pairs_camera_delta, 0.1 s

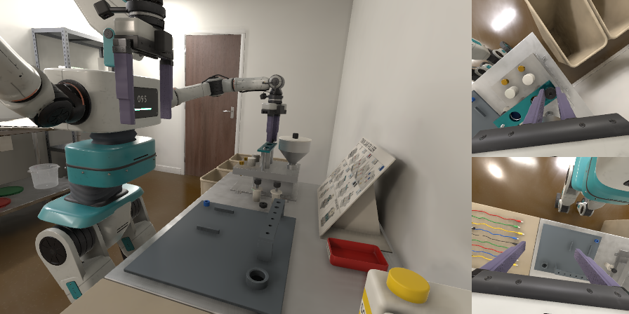R -179 -86 505, -6 97 24, 22 -22 95, 128. L 170 -85 1156, -5 97 24, 72 -13 68, 28. Base. Camera 394, 6 -97 -24

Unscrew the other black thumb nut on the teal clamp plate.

R: position x=+0 y=+0 z=+0 | L: rotation rx=-0.1 ry=+1.9 rz=+0.5 grip=+12
